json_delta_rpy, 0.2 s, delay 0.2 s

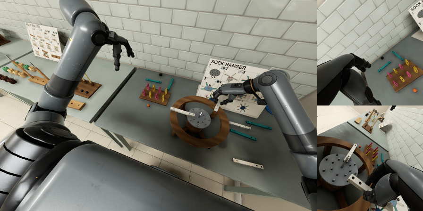R 566 -161 985, 1 2 -100, 21 98 2, 11, tips 17 33 124, 25 61 124, 6 61 125, -13 42 56. L 499 338 1158, 1 0 -100, -100 1 -1, 96, tips 17 13 122, 29 -106 123, 6 -107 125, -13 -40 67. Base. Camera 119 25 1446, 55 20 -81, 35 -94 0

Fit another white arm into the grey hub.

{"right": {"position": {"x": 0.0, "y": 18.3, "z": -14.7}, "rotation": {"roll": -0.3, "pitch": 0.4, "yaw": 2.7}, "grip": 0.00}}
